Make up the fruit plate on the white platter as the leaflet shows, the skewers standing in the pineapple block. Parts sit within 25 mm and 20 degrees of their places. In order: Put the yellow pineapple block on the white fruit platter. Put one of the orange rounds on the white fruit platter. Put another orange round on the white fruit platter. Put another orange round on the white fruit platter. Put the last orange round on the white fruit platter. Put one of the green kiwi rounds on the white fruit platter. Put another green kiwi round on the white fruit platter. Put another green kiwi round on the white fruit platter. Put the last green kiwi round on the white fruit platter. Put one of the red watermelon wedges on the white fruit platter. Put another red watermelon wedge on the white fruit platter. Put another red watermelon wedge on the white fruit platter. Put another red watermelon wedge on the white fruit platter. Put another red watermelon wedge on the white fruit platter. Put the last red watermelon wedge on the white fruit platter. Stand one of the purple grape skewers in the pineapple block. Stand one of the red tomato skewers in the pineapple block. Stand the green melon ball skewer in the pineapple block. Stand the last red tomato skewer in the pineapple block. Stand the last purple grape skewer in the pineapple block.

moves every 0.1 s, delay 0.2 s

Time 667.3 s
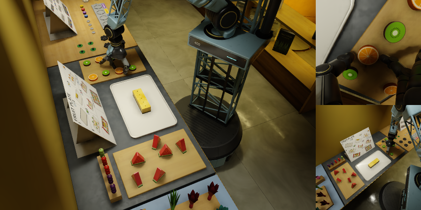C549 R442772564498600501416498554059t500455676i530621661m500537678r470620661e489600535

hold
hold
R501501500t500502500m500498500r500504496
Rt500505500m500495500
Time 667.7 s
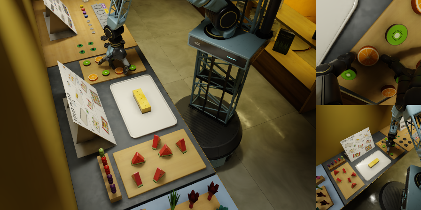C549 R442772564499600500413499550062t500456676i530625657m500541678r470621661e488600536

hold
R500501501t500505500m500495500
R499500501t500505500m500495500
Rt500505500m500495500
R500500500t500501500m500498500
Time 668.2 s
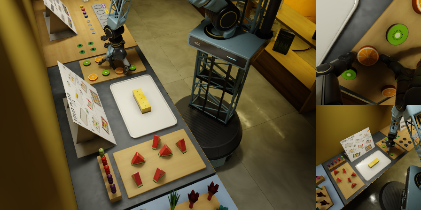C549 R442772564499600501413499550055t500458676i530625657m500537678r470620661e488600536

R501498499t500502499i500496503m500497499r500502498
R502492492t500503500i500494505m500495499r500501499
R504486481500501500500i500493506r500499500
R508486464500503500500i500493505
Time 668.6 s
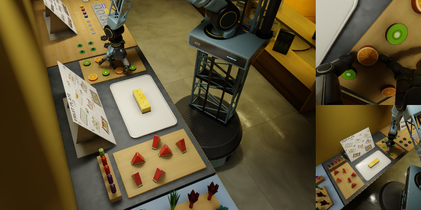C549 R442772564499600501413498550053t500459676i530624658m500535678r470620661e488600536

R512490451501505500500
R513493442501506500500t500503499i500496503m500496499r500503497
R514495440500506500500
R514498440500506500500
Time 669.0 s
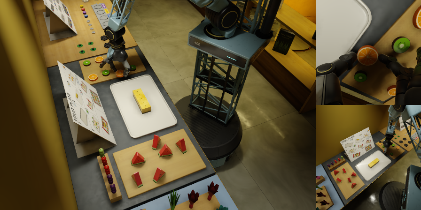C549 R445767550498600501416498554052t500460676i530615665m500535678r470614666e496596525

R514500440500506500500
R514502439500506500500
R514505442500506500500
R512512449500505500500
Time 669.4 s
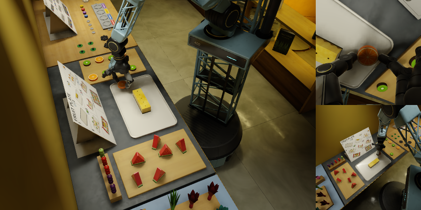C549 R451765523498600502421498562051t500460676i530614666m500535678r470613667e507595506

R509517459499503500500
R505518476
R501514491
R500508499
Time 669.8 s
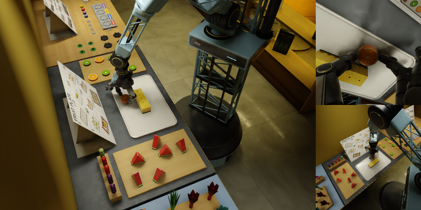C549 R456770501498600502426498567051t500460676i530614666m500535678r470613667e514601491

hold
hold
Rt500502500i500499500m500497500r500504497
R500500500t500501500i500499500m500499500r500502499
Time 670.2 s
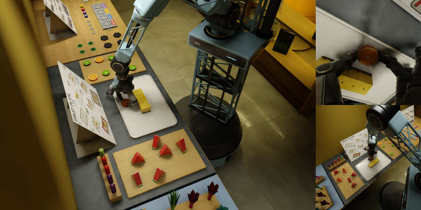C549 R456774498499600501426498567051t500460675i530614666m500535678r470613667e512603490

R500500500501501500500t500499500i500501500m500501500r500501500
R500498501
R497490504t500498500m500501500
R491481509500501500500m500501500
